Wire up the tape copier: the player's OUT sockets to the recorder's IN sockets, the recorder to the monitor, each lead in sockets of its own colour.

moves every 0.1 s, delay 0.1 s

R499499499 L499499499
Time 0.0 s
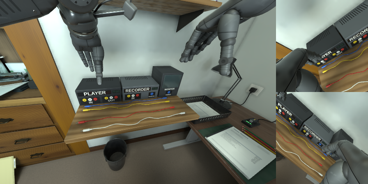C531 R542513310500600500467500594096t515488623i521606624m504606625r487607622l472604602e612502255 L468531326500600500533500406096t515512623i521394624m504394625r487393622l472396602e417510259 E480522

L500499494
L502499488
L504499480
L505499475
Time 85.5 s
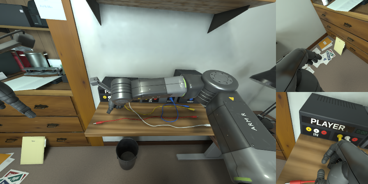C531 R468586339460592498506505600005t517533606i518563608m506543574r490541566l479539560e565535316 L415551298504598517598500481096t515512623i521394624m504394625r487393622l472396602e390507223 E480522

R488516488503481497500
R489515489503482497500
R491512491503485497500e496502501
R494509494502490498500e498502501
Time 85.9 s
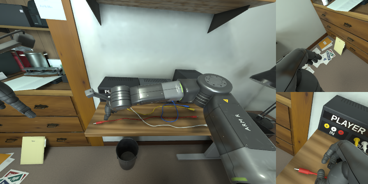C531 R464592335465593492482502598005t517533606i518563608m506543574r490541566l479539560e564538317 L415551298504598517598500481096t515512623i521394624m504394625r487393622l472396602e390507223 E480522

R497504496501494500500e498500500
Re501504501
hold
hold
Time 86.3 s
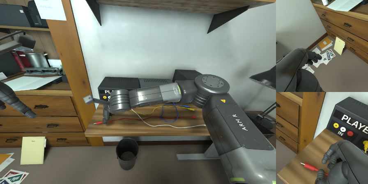C531 R462595333467594490472500596005t517533606i518563608m506543574r490541566l479539560e564539317 L415551298504598517598500481096t515512623i521394624m504394625r487393622l472396602e390508223 E480522

hold
R492503497
R484509495501500500500
R484514495
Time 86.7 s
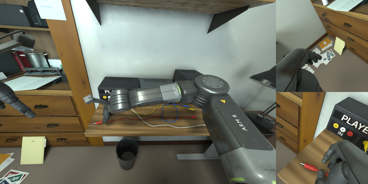C531 R460596333467594490472500596005t517533606i518563608m506543574r490541566l479539560e560539318 L415551298503598517598500481096t515512623i521394624m504394625r487393622l472396602e389508223 E480522

R489516497
R495514498
R499511498
R502506499
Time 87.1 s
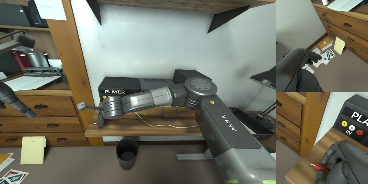C531 R456602332467594491472500596005t517533606i518563608m506543574r490541566l479539560e557543319 L415551298504598517598500481096t515512623i521394624m504394625r487393622l472396602e390507223 E480522

hold
Ri500499500
Rt500501500i500497500
Rt500504500i501495500
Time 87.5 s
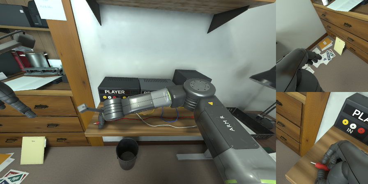C531 R456603332467594491472500596005t517533606i518562608m506543574r490541566l479539560e557543319 L415551298504598517598500481096t515512623i521394624m504394625r487393622l472396602e390508223 E480522

Ri501495500
Ri501495500
Rt500499500i500498499r500500499
Rt500503498i500495497m500500498r500500497l500500498
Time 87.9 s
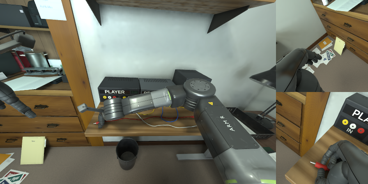C531 R456603332467594491472500596001t518535606i519558608m506543574r490541566l479539560e556543319 L415551298504598517598500481096t515512623i521394624m504394625r487393622l472396602e390508223 E480522

Rt501507496i501493495m500500497l501500497
Rt501508496m500500497r500500497
Rt501509496i502492496m500500497r500500497l501501497
Rt500505498i501495498m500500497r500500497
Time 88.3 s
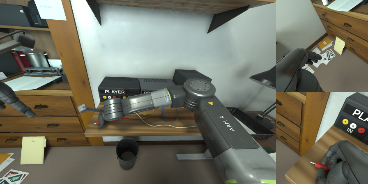C531 R456603332467594491472500596000t518536605i519557607m506543570r490541562l479539556e557543319 L415551298504598517598500481096t515512623i521394624m504394625r487393622l472396602e390508223 E480522

Rt500503499i500497499m500500497r500500497l500500498
Ri500496499m500500497r500500497l500500498
Rt500505498i500495498m500500497l500500498
Rt501506498i501494498m500500497r500501497l500501498
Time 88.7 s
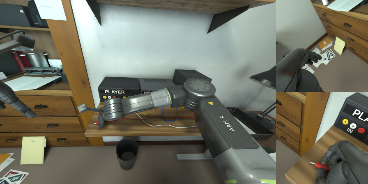C531 R456603332467594491472500596000t518535605i519557607m506543566r490540559l479540554e557543319 L415551298504598517598500481096t515512623i521394624m504394625r487393622l472396602e390508223 E480522

R501497499t501511495i502490495m500501498
R501493499t502516491i503486491m500501498l500501499
R501486498500502501500t502514492i503487492r499501499l500501499
R501477497499505501500t501509496i502491496m500501498l500501499
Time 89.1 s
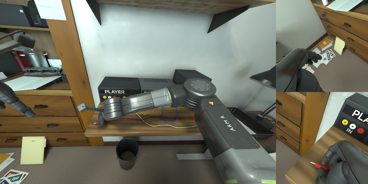C531 R456602331467594491473500596000t518536605i519557607m506544564r490541557l478541552e557543319 L415551298504598517598500481096t515512623i521394624m504394625r487393622l472396602e390507223 E480522

R505476499497509501500t500506497i501494497l500501499
R511481504496513501500r500501499
R518487509495516501500t501506497
R522489512495518502500e510491497
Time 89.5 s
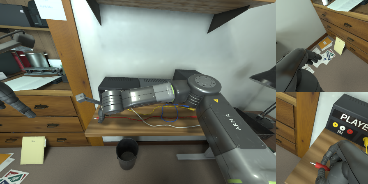C531 R459593333464593492490505599000t517536606i518557608m506545562r490543556l478542551e558538318 L415551298504598517598500481096t515512623i521394624m504394625r487393622l472396602e390507223 E480522

R524491514495519502500
R524491514495519502500
R524492514494519502500
R523491514494520502500
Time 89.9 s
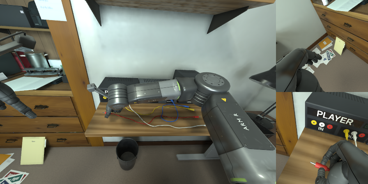C531 R469590339459591495516512598000t518536606i518557608m506545562r490543556l478542551e563536317 L415551298504598517598500481096t515512623i521394624m504394625r487393622l472396602e389508223 E480522

R523492514494520501500
R523494513495518501500
R521496512496517501500
R518498510496514501500
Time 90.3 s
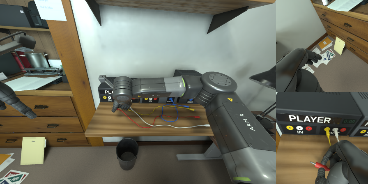C531 R477588345457590500541520589000t518536606i518557608m506545562r490543556l478542551e567535316 L415551298504598517598500481096t515512623i521394624m504394625r487393622l472396602e389508223 E480522

R515498508496512501500
R514500507497511501500
R514501507497510501500
R514502507497510501500
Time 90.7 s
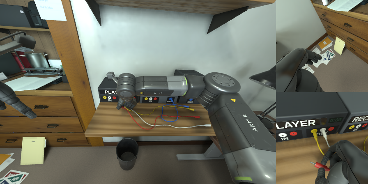C531 R483588349456590502554525580000t518536606i518557608m506545562r490543556l478542551e569536316 L415551298504598517598500481096t515512623i521394624m504394625r487393622l472396602e389508223 E480522

R514501507497510501500
R513502507498510501500
R513502507498510501500
R514503507497511501500
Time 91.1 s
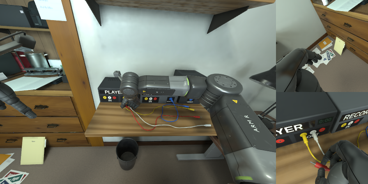C531 R488589352455589505565529571000t518536606i518557608m506545562r490543556l478542551e571537316 L415551298503598517598500481096t515512623i521394624m504394625r487393622l472396602e389508223 E480522

R514502507497511501500
R514503507497510501500
R514502507497510500500
R514503508497510500500
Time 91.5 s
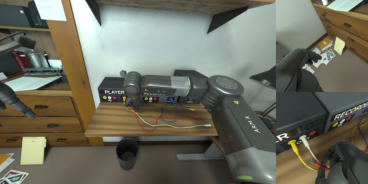C531 R493591355454589508573532560000t518536606i518557608m506545562r490543556l478542551e572538316 L415551298503598517598500481096t515512623i521394624m504394625r487393622l472396602e389508223 E480522

R513502508497510501500
R514503507497510501500
R513502506497510501500
R512502506498509501500e503499499
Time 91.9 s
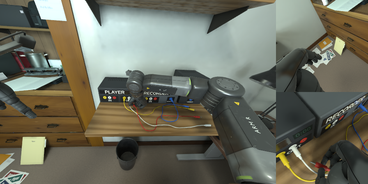C531 R499592359455589511581536546000t518536606i518557608m506545562r490543556l478542551e574539316 L415551298503598517598500481096t515512623i521394624m504394625r487393622l472396602e389508223 E480522

R509501504499507501500
hold
hold
R500499499
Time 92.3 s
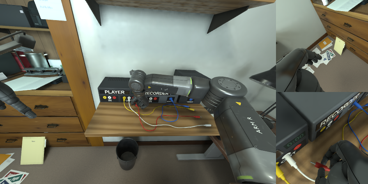C531 R502593360455588513584537540000t518536606i518557608m506545562r490543556l478542551e575539315 L415551298503598517598500481096t515512623i521394624m504394625r487393622l472396602e389508223 E480522

hold
R500499500500501500500
R499499502500504500500
R498499505500508501500
R497500508501512501500
R497500510501514501500
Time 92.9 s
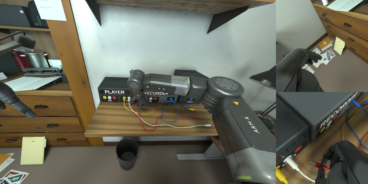C531 R501593362455588516586538534000t518536606i518557608m506545562r490543556l478542551e573539316 L415551298503598517598500481096t515512623i521394624m504394625r487393622l472396602e389508223 E480522

R496500510501515500500
R496500509501516500500
R496500508501515500500
R496500508500513500500
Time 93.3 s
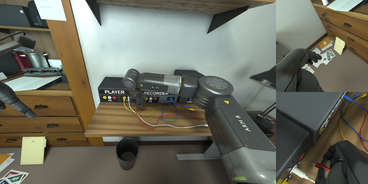C531 R500593366460588526592537515000t518536606i518557608m506545562r490543556l478542551e567539317 L415551298503598517598500481096t515512623i521394624m504394625r487393622l472396602e390508223 E480522

R497500507500511500500
R498500506500509500500
R499500503
hold
